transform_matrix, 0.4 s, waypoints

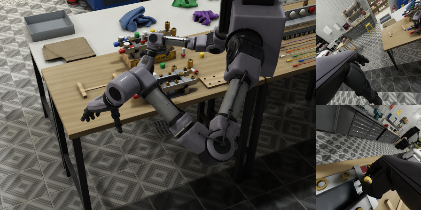R 448 -373 93, 0 -1 -100, 42 91 -1, 22, tips 15 28 124, 22 65 125, 5 65 125, -11 40 61, -27 38 55. L 480 400 458, 0 0 -100, -82 57 0, 96, tips 15 12 123, 26 -105 124, 5 -106 125, -16 -106 122, -40 -102 103. Base. Camera 202 1417 1335, 8 -79 -61, -99 -10 -1
right matrix: -0.906 0.424 -0.004 0.448 0.424 0.906 -0.007 -0.373 0.000 -0.008 -1.000 0.093; gripper: 0.022; thumb: 0.015 0.028 0.124; index: 0.022 0.065 0.125; middle: 0.005 0.065 0.125; ring: -0.011 0.040 0.061; little: -0.027 0.038 0.055
left matrix: -0.573 -0.819 -0.002 0.480 -0.819 0.573 -0.004 0.400 0.004 -0.001 -1.000 0.458; gripper: 0.096; thumb: 0.015 0.012 0.123; index: 0.026 -0.105 0.124; middle: 0.005 -0.106 0.125; ring: -0.016 -0.106 0.122; little: -0.040 -0.102 0.103
base: 0.000 0.000 0.000

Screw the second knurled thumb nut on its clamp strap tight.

right matrix: -0.571 0.821 0.003 0.448 0.821 0.571 0.002 -0.371 0.000 0.004 -1.000 0.094; gripper: 0.008; thumb: 0.017 0.046 0.118; index: 0.021 0.057 0.122; middle: 0.005 0.057 0.121; ring: -0.011 0.041 0.057; little: -0.027 0.039 0.053
left matrix: -0.573 -0.820 -0.002 0.480 -0.820 0.573 -0.003 0.400 0.004 0.000 -1.000 0.458
